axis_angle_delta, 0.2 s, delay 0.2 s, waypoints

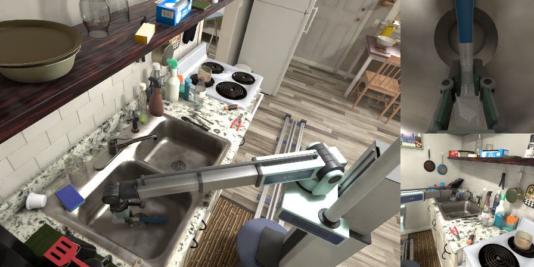R 734 478 780, -23 -13 -96, -47 88 -1, 14. Camera 356 897 1864, 22 -70 -68, -90 -41 14

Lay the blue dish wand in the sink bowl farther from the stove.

position: 0.0 0.0 -0.2; rotation: 0.98 -0.09 -0.15 0.6; gripper: 5.2
